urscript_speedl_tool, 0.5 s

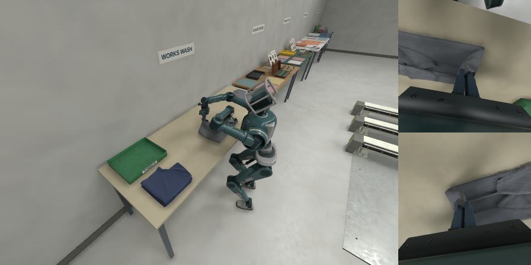R 35 940 1391, -3 100 4, 62 -1 78, 3. L 209 940 1263, -20 97 15, -62 -1 -79, 5. Base. Camera 1110, -1 62 78, 100 2 0

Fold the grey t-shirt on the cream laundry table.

speedl(in_tool([0.000, 0.000, 0.000, 0.00, 0.00, 0.00]), a=5) # right
rq_move(255) # right
speedl(in_tool([0.000, 0.000, 0.000, 0.00, 0.00, 0.00]), a=5) # left
rq_move(248) # left
set_base([-0.061, -0.165, 0.001])
